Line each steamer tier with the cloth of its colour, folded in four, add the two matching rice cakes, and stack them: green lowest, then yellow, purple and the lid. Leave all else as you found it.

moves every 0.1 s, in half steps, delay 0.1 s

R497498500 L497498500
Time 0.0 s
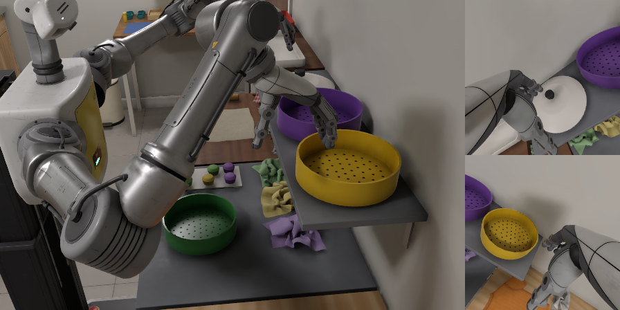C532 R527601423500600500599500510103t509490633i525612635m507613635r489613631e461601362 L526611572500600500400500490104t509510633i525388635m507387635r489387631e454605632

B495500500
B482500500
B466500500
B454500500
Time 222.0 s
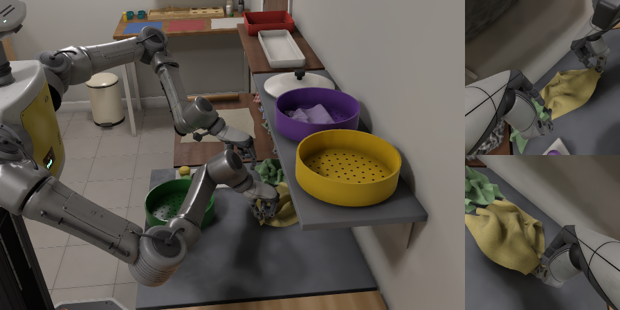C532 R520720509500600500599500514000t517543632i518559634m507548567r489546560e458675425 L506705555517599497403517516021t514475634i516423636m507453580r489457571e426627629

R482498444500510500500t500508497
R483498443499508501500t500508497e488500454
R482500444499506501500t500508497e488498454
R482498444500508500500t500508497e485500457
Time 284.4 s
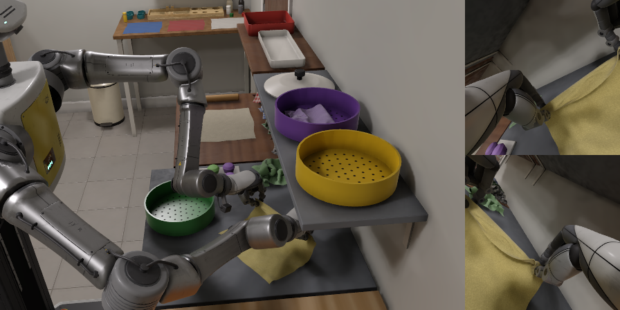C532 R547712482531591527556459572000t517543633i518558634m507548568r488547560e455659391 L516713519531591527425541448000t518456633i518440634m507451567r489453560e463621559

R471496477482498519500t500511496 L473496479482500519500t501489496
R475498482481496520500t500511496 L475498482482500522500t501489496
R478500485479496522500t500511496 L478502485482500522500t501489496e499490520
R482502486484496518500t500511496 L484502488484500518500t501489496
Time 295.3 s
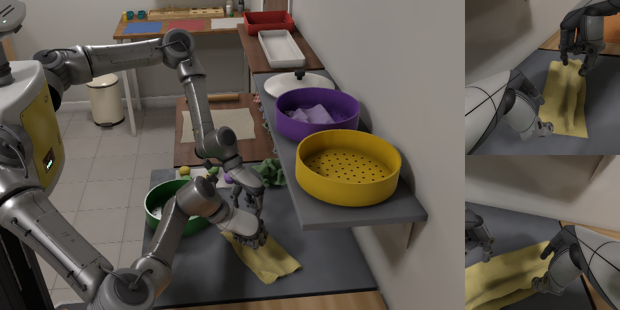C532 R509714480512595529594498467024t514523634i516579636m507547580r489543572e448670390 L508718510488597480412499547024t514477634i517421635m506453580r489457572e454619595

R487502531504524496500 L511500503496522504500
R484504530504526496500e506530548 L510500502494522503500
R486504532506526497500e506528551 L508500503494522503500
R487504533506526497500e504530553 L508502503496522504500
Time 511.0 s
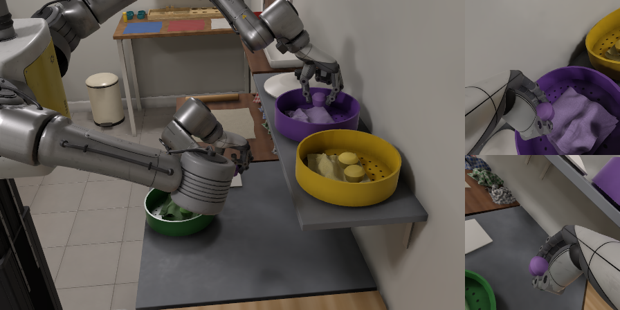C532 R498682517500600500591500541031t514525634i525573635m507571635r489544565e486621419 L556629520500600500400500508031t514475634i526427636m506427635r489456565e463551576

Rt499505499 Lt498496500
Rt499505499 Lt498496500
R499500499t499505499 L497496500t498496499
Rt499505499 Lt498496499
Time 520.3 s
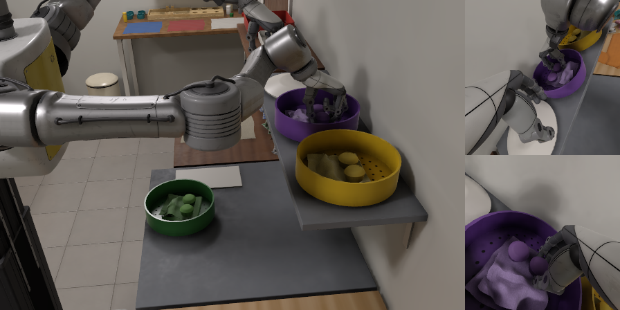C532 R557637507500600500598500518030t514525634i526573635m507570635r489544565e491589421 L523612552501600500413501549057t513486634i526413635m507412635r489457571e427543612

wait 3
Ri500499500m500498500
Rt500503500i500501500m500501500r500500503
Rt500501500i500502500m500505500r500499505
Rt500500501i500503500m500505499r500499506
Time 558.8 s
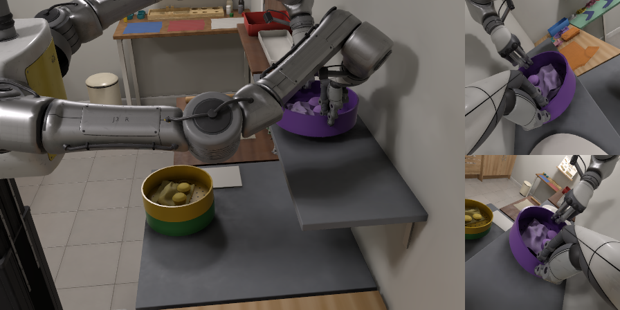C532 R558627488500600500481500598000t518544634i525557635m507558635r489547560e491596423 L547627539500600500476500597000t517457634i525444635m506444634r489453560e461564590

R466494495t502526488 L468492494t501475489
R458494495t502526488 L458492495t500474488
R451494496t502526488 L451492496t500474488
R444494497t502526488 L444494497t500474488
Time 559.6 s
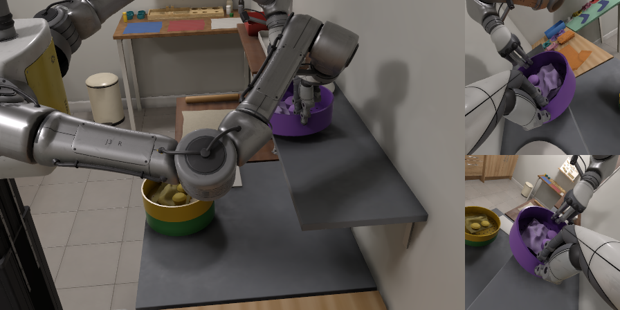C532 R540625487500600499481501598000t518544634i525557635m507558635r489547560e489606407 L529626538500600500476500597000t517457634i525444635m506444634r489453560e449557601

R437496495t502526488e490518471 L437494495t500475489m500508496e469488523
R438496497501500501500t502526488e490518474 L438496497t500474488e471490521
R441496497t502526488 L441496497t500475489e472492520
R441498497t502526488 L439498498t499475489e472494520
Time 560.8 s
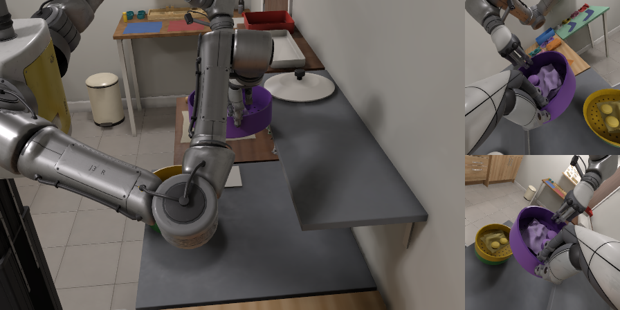C532 R501626487501600500482500598000t518544634i525557635m507558635r489547560e482617391 L491626538500600500477500597000t517457634i525444635m507444634r489453560e424549616

R467512505t501526488 L470510506t499475489
R474518507500502500500t501526488 L477520507501502501500t499475489
R478528509t501526488 L482530510501504501500t499475489
R481538509500504500500t501526488 L484538509t499475489
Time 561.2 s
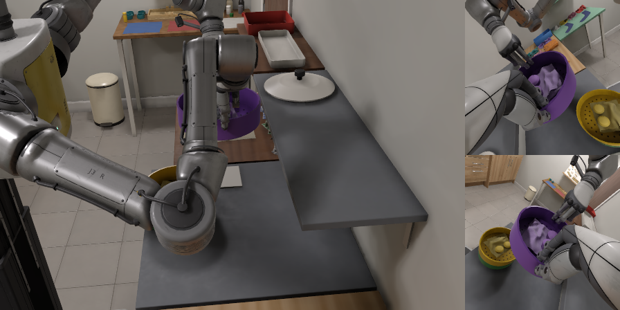C532 R495629489500600500483500599000t518544634i525557635m507558635r489547560e481620390 L485629540500600500478500598000t517457634i525444635m507444634r489453560e420550619

R482548510t501526488 L485546511t499475489
R482552510500502500500t501526488i498490496 L487552512500502500500t499475489m499507496e508514503
R481556512500502500500t501526488 L485556513t499475489
R482556510t501526488 L485556513501502499500t498475489
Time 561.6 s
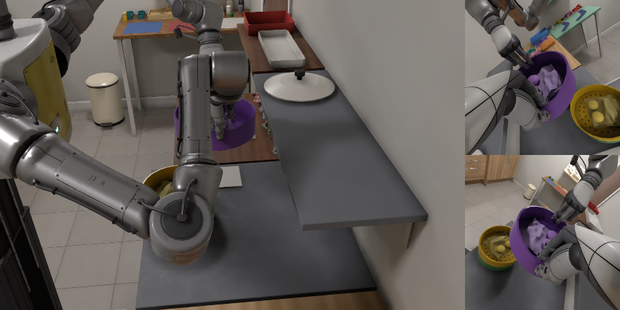C532 R491639491500600500485500599000t518544634i525557635m507558635r489547560e478626391 L483639543499600500480500598000t517457634i525444635m507444634r489453560e420554620

R481554512501502499500t501525488 L482554510501502499500t498475489
R478550512501502499500t501525488 L480550510t498475489m500508496
R474548510t501526488 L474546510500502500500t498475489
R468544510t501526488 L468542510t498475488
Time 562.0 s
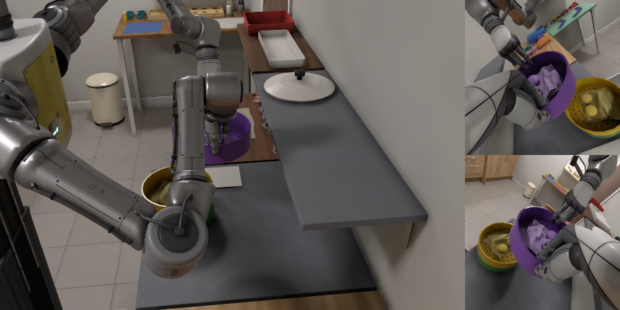C532 R488651494500600500486500599000t518544634i526557635m507558635r489547560e475634391 L480651546499600500481500598000t517457634i525444635m507444634r489453560e420558622

R463544509t500525488 L463544509t498475489e495512507
R458544511t500525488 L458546511t498475488e495514507
R454544509t500525489 L456544510t498475489e491512508
R453544508t500525489 L451542509t498475489
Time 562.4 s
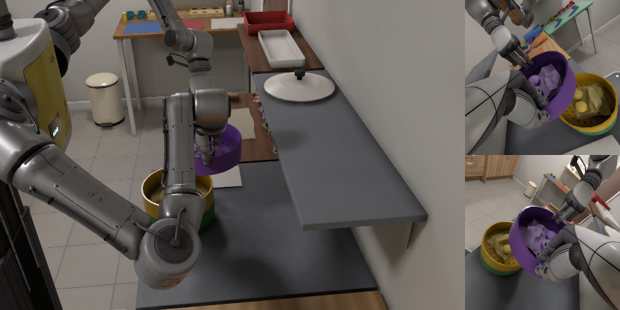C532 R481661497500600500486500599000t518544634i526557635m507558635r489547560e471642392 L473661549500600500482500598000t517457634i525444635m507444634r489453560e419561624

R453542508t500525489m499485492 L451540509t498475489
R454538506t500525489 L453538508t498475489
R457534506t500525489 L456534505t498475489
R462530502t500525488 L460530504t498475489
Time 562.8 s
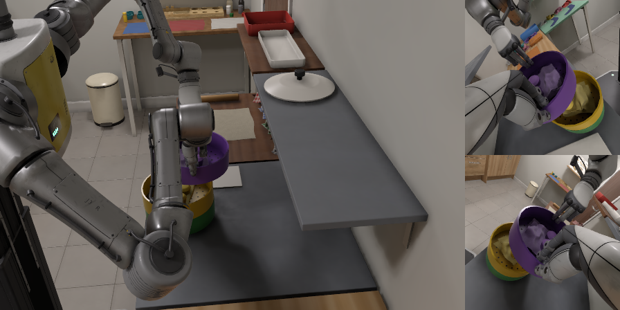C532 R471670499500600500486500599000t518544634i526557635m510558635r489547560e466650393 L463670551500600500482500598000t517457633i525444636m507444634r489453560e415565626

R466528501t500525489e476528506 L464526502t498475489
R469524501t501525489 L469524501t498475489
R473520500t501525489 L470520500t498475489e484526512
R475518499t501525488 L473518500t498475489
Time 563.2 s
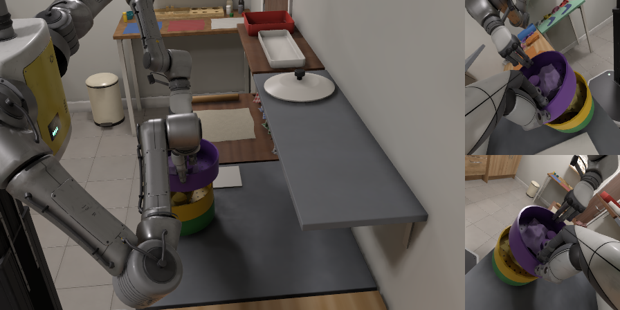C532 R464677500500600500486500599000t518544634i526557635m510558635r489547560e460656394 L456677552499600500482500598000t517457634i525444636m507444634r489453560e413568628

R475516499t501525488m495485491 L473516500t498475489
R479512498t501525488 L477512499t497475489
R486506496t501525488 L486506496t497475489
Rt501525488 Lt497476489
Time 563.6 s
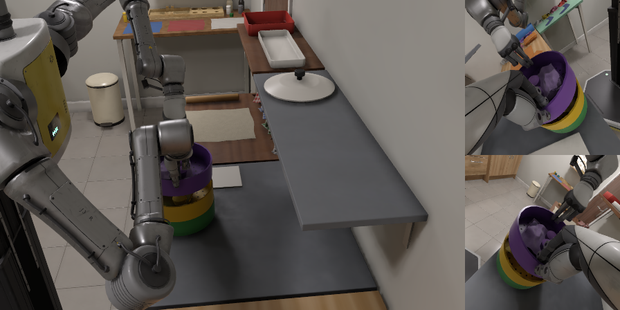C532 R459681501500600500486500599000t518545634i526557635m510558635r489547560e457659394 L451681553499600500482500598000t517457633i525444636m508444634r489453560e409573630

Rt501525489 Lt497475489
Rt501525489 Lt497475489
Rt502525489 Lt497475489
R499504496t502525488m495484491 L497504497t497475489i496515494
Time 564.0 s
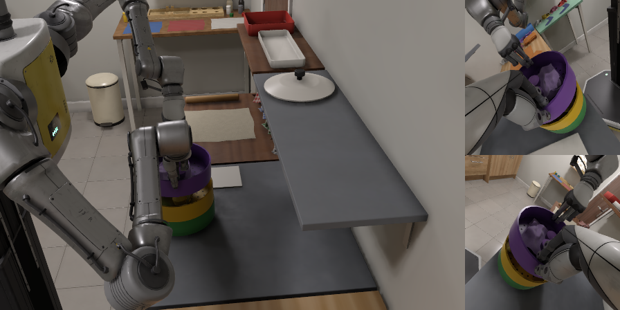C532 R459681501500600500486500599000t518544634i526557635m510558635r489547560e457659394 L451681552499600500482500598000t517457633i525444636m507444634r489453560e409573630

R499510496t502526488 L499510496t497475489
R500514494t502525488 L499514496501500499500t497476489i497516493
R500514494500500497500t502526488 L500514494t497476489
R500514494t502525489 L499514496t497476489
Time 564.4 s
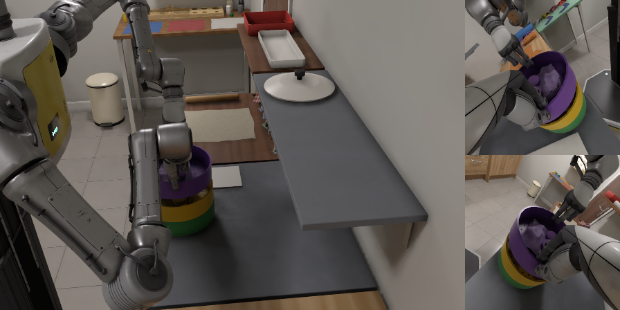C532 R459683500500600500486500599000t518544634i526557635m510558635r489547560e456660393 L451683552500600500482500598000t517457633i525444636m508444634r489453560e410575630

R500512494t502525489 L497512494500500497500t497475489i494513494
R499508496t502525489 L496506496t497475489
Rt503526488i498491496 Lt497475489
Rt503526488 L497498497t498475489i494514494
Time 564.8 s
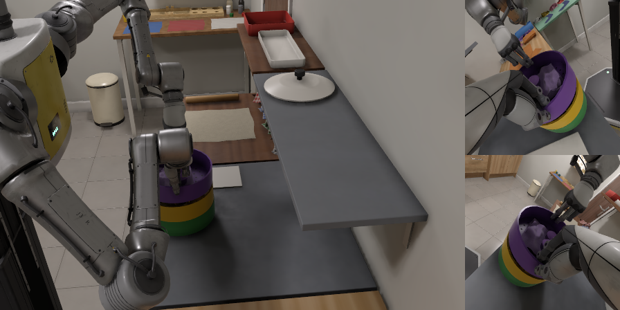C532 R460686500501600500486500599000t518544634i526557635m510558635r489547560e454661393 L452686552501600500482500598000t517457634i528444636m508444634r489453560e410578630

Rt503526488m495483490 Lt498475489
R499498496t503526488 Lt498475489i494515494
Rt503526488 Lt498476489i495515493
R499498496t503526488m497484491 L497498497t498476489i495516493
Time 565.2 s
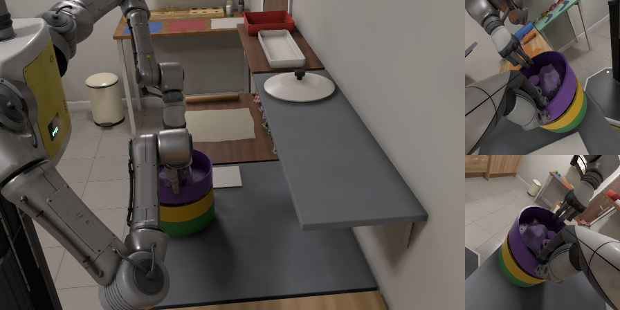C532 R460686500501600500486500599000t518544634i526557635m508558635r489547560e454661392 L452686552501600500482500598000t517457633i525443636m508443634r489453560e410578630

R502498496t503526488 L497500497t498476489
Rt503526488m498485491 Lt498476489
Rt503526488m501486492 L499498499t497476489i498517492
Rt503526488m502487493 Lt497476489
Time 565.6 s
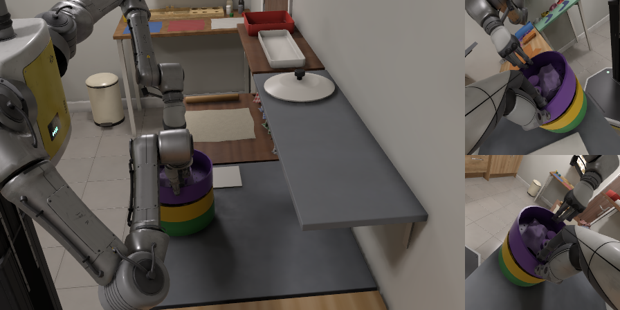C532 R460686500501600500486500599000t518544634i526557635m503558635r489547560e454661392 L452686552501600500482500598000t517457633i523443636m508443634r489453560e411578630

Rt503525488 Lt497476490i497516493
R497498497t503524489i497490496m498484491 L496500498t497475489i493513495
R497500497t502524489 L496502498t498475489
R497504497t502524489 L494504497t498476489i495515493
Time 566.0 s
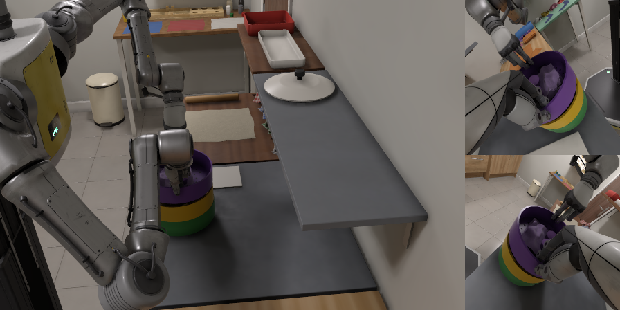C532 R460686500501600500486500599000t518545634i526558635m505559635r489547560e454661392 L452686552501600500482500598000t517457633i527443636m508443634r489453560e411578630

R497504497t502524489m501485492 L494504497t498476490i495516493
R497504497t502525489 L496504498t498476490
R497504497t502524489 L496504498t498476489
R497504497t502524489 L496504498t498476489
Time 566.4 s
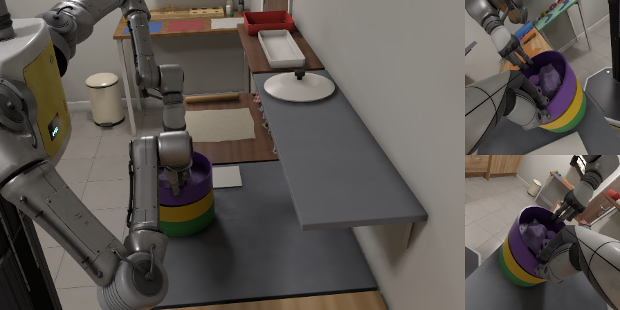C532 R460688500501600500486500599000t518545634i526558635m504559635r489547560e454661392 L451688552501600500482500598000t517457634i527443636m508443634r489453560e411579631

R497504497t502524489 L496504498t498476489
R497504497t502524489 L497502497t498477490
Rt502524489i497489496 Lt498477490
Rt501524489 Lt498477490
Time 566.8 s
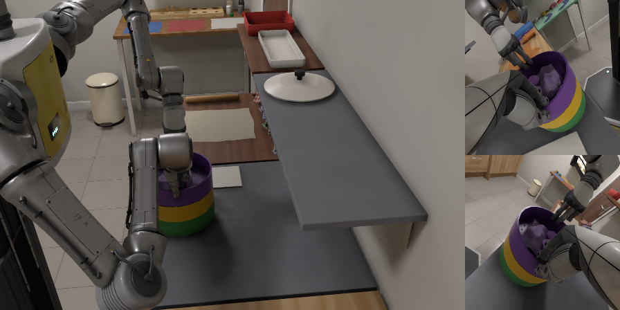C532 R459689500501600500486500599000t518545634i526558635m504559635r489547560e453662392 L451689552501600500482500598000t517456634i527443636m508443634r489453560e411580631

Rt501525489 Lt498477490
Rt501525488 Lt498477490
Rt500513495i499495498m501492496 L496498498t499488496i497508497m499504498
Rt500501500i500500499m500499500 Lt500499500i500501500m500501500
Rt500499500i500501500m500501500 Lt500501500i500499500m500499500
L497498497
Rt500499499i500501500m500500499 Lt500501499i499500499m500500499
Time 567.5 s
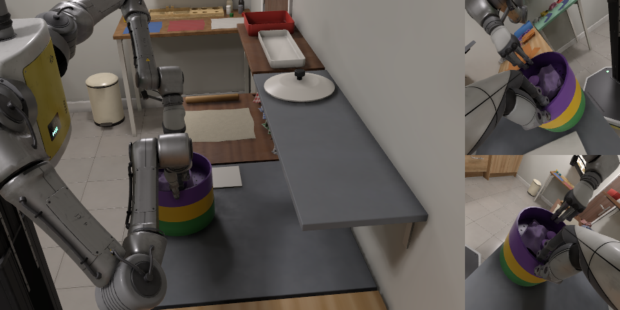C532 R459689500501600500486500599001t517543634i526559635m504561636r489547560e453662392 L451689552501600500482500598001t517458634i528441637m508441635r489453560e411580631

Rm500500499 Li500500499m500499499
Rt499495500i500505500m499504500 Lt499505499i500495499m500495499
Rm501505500r500498505 Lt499506500i499492499m500494500r500502505
Rt499495501i499504500m502505500 Lt499505501i498493499m499495501r500503507
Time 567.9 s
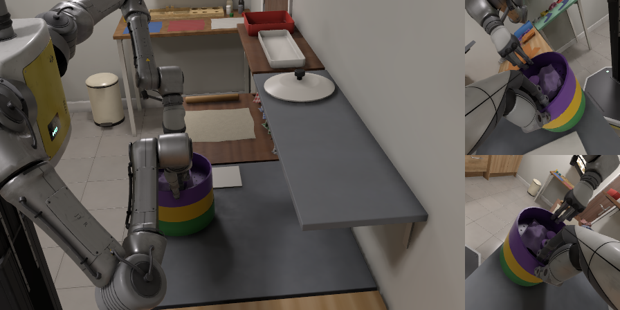C532 R459689500501600500486500599006t517540634i526562635m504563635r489547560e453662392 L451689552501600500482500598006t517461633i527439636m508439634r489453560e411580631

Rm502501500r500499506 Lt500502501i499498500m499498501r500503507
Rt499496500i500503500m502502500r500499506 Lt499504501i500497501m499496501r500501506
Rt499493500i500506500m501505500r500499505 Lt499505500i500496500m500494500
Rt499494500m501505500r500499504 Lr500500503
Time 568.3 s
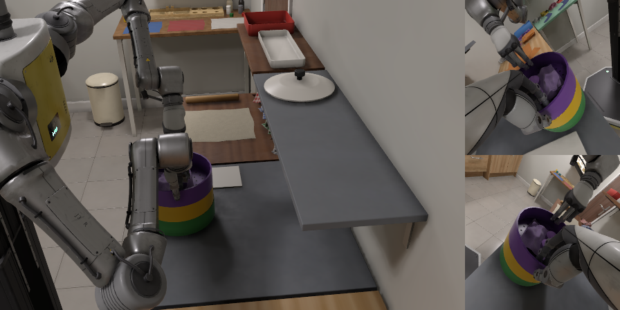C532 R459689500501600500486500599014t516536634i526566635m506567636r489544568e453662392 L451689552501600500482500598016t516466634i526433636m507433635r489456569e411580631

Rm500503500r500499502 Lm500497500
hold
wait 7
R497470500t500499500i500501500m500501500 L500476497t500501500i500499500m500499500
R497442500 L501452499t500502500i500498500m500498500
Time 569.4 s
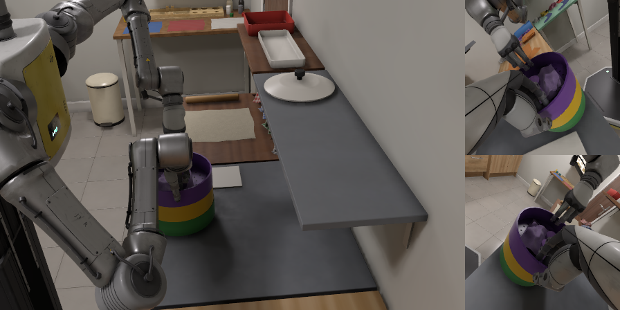C532 R459689500501600500486500599024t515531634i526570635m507571636r489543571e453662392 L451689552501600500482500598023t515469634i526430635m507429635r489457571e411580631

R497442497t500498500i500502500m500502500 L501448499e493454495
R497460497 L502458496e512446486
R499472496 L506460497t500502500i500498500m500498500e535426471
R505480490500502500500t500498500i500502500m500502500 L515454505500498500500m500499500e539412462
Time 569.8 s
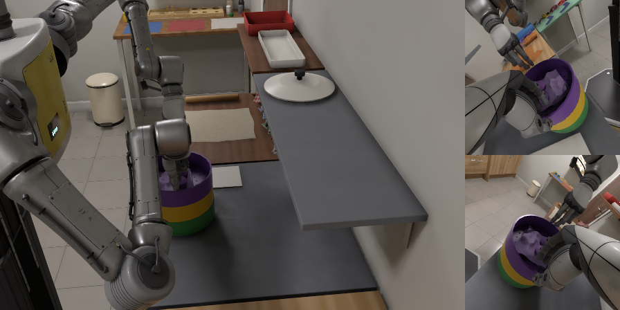C532 R459679500501600500486500599027t515529634i526572635m507573636r489543571e458658393 L452680552501600500482500598027t515471634i526428635m507427635r489457571e410571629

R511488479500506500500m500501500 L525450510501496501500t500502500i500498500m500498500e524420467
R517492468500506500500t499497500i500503500m500503500 L535448512503494500500t500502500e501452483
R523492457500506500500t500499500i500501500m500501500 L542448513501496501500t500503500i500498500m500498500e484488501
R531494448500506500500t499496500i500503500m500504500 L551450518501496501500m500498500e478506512
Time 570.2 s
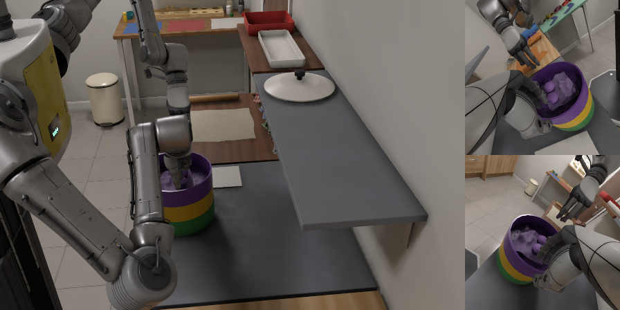C532 R462676496501600500489500599031t515527634i526574635m507574636r489543571e459656390 L457670554501600500479500598031t515473634i526426635m507425635r489457571e412557624

R537496442499506501500t500499500i500501500m500501500 L557450518500496503500i500498500m500498500e493510507
R538496441499506501500t499496500i500504500m500504500 L564448520501494501500t500502500i500498500m500498500e504500499
R538496441501506501500t500499500i500501500m500501500 L568446519500496500500i500498500m500498500e513492494
R532498446501506501500t499496500i500504500m500504500 L567446518500496500500t500502500i500498500m500498500
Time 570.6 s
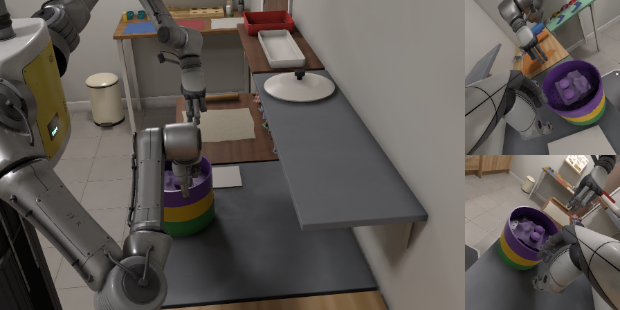C532 R469675485500600500494500600036t514525634i526577635m507577636r489543571e456651379 L469660559500600500476500597035t514475634i526424635m507423635r489457571e409557626

R526498455t500499500i500501500m500501500 L563442516500494500500t500502500i500498500m500498500
R520500463499504499500t499496500i500504500m500504500 L560436516500494500500t500502500i500498500m500498500
R519500470t500499500i500501500m500501500e490492480 L557430516500494500500t500502500i500498500
R516502472t499496500i500504500m500504500 L559424514500494500500t500502500i500498500m500498500
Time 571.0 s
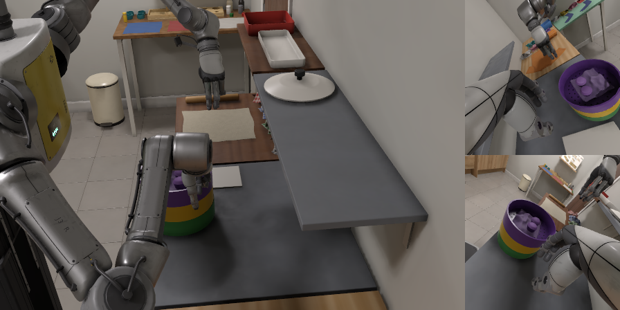C532 R476675476500600500497500600042t514522634i526580635m507580636r489543571e453647370 L483648563500600500473500596040t514477634i526421635m507421635r489457571e411555624

R517502474t500499500i500501500m500500499 L560420513501494501500t500502500i500498500e526478482
R515504475499502501500t499496500i500504500m500503500 L563422513501494501500t500503500i500498500m500498500e531476477
R512502478t500499500i500501500m500501500 L565428512501494499500e534480478
R508502485t499496500i500504500m500504500 L565440509501494499500t500503500i500498500m500498500e539488478
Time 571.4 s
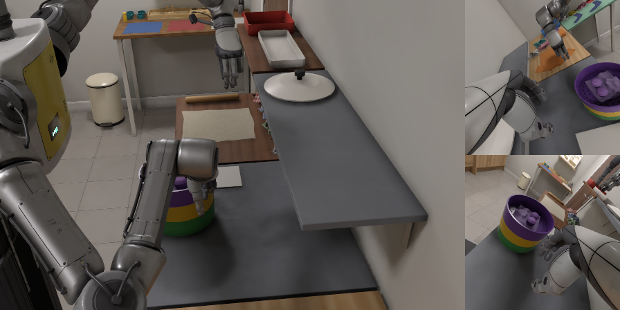C532 R479676470500600500498500600047t513519634i526583635m507583635r489543571e452646366 L496632566499600500469500595044t514479634i526419635m507419635r489457571e415551621

R505500490t499495500i500505500m500505500 L565452509500494500500m500498500e548492476
R500500494i500504500 L569468511500496500500i500498500e558500472
L576478510m500499500e565506468
L579484510e571510463
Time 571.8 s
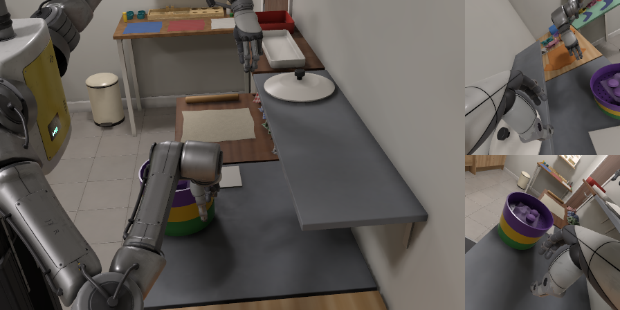C532 R481676468500600500498500600058t513514634i526588635m507588635r489543571e451644365 L511621568499600500465500594049t513482634i526417635m507416635r489457571e424549616

L580486508t500501500m500499500
L576490507
L570494506
L563496505e563536465
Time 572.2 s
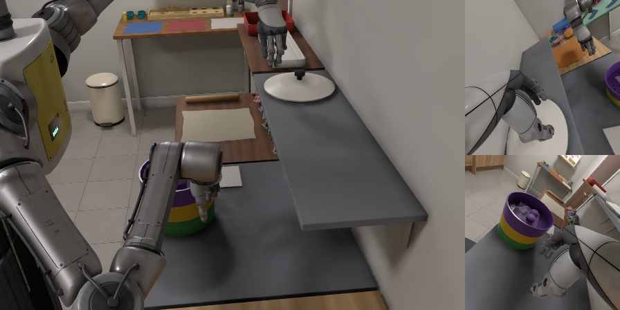C532 R481676468500600499498501600059t512513634i526588635m507589635r489543571e451645365 L528619570499600500465500594051t513483634i526416635m507415635r489457571e438552609

L558500504
L554504506
L549506504
L545510502
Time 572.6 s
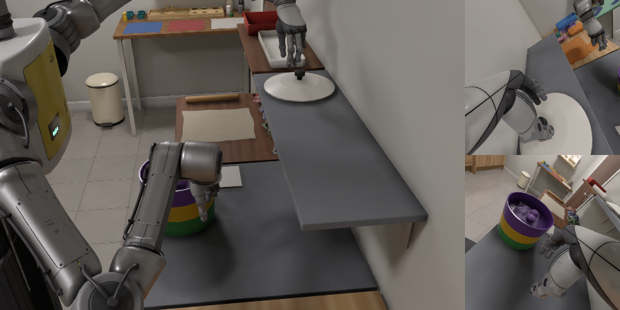C532 R481676468500600499498501600059t512513634i526588635m507589635r489543571e451644365 L541619572499600500465500594051t513483634i526416635m507415635r489457571e450559602

L538512503
L521508502
L504502499
hold
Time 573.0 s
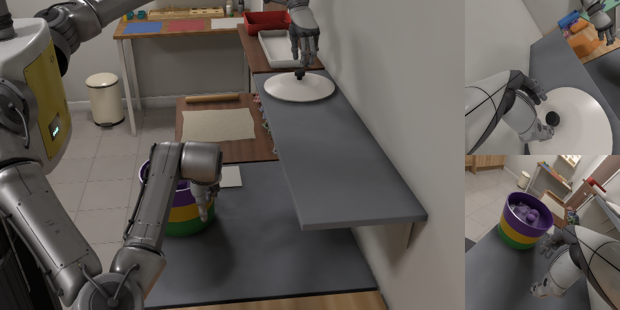C532 R481676468500600499498500600059t512513634i526588635m507589635r489543571e451644365 L550622573499600500465500594051t513483634i526416635m507415635r489457571e457564595

L494496500
hold
hold
hold
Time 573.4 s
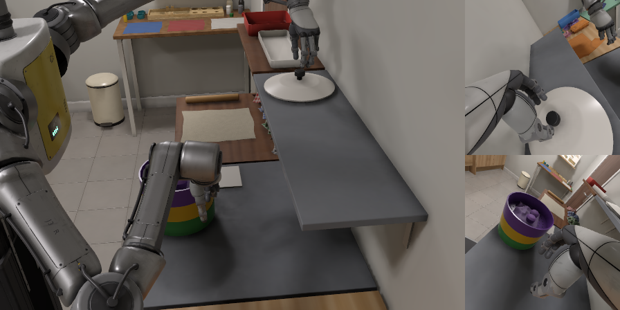C532 R481676468500600499498500600059t512513634i526588635m507589635r489543571e451644365 L549621573500600500465500594051t513483634i526416635m507415635r489457571e457564595

R499498501
R499498501
hold
hold
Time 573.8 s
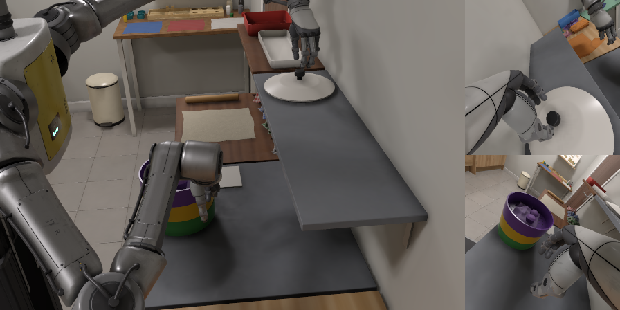C532 R481676468500600500498500600059t512513634i526588635m507589635r489543571e451645365 L550622573500600500465500594051t513483634i526416635m507415635r489457571e457564595

L497510500
L497520503
L497526503t500499501m500501500
L497526503i500501501m500502500
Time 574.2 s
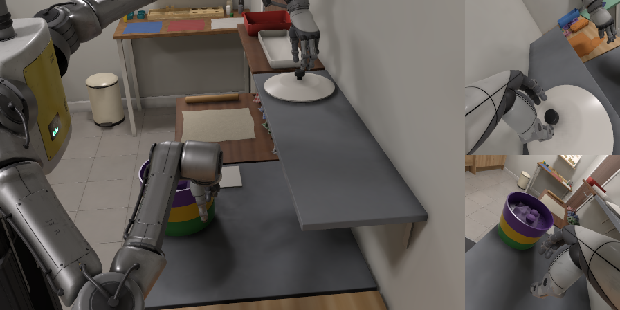C532 R481676468500600500498500600059t512513634i526588635m507589635r489543571e451645365 L550624573500600500465500594051t513483634i526416635m507415635r489457571e458565595

L497524500t500496500i500501500
L496522498t501489499i499506500m500505499r500500498
L496522498t500497500i500503500m500502500r500500501
L496520498t500493499i500504500m500504499r500500499
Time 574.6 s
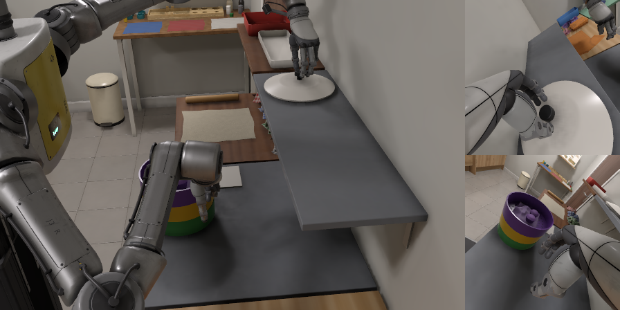C532 R481676468500600500498500600059t512513634i526588635m507589635r489543571e451645365 L550630573500600500465500594041t514476634i525419635m507419635r489456570e458568596

Lt499504500i500499500m500500501r500500501
L496502498
Lm500499500
hold
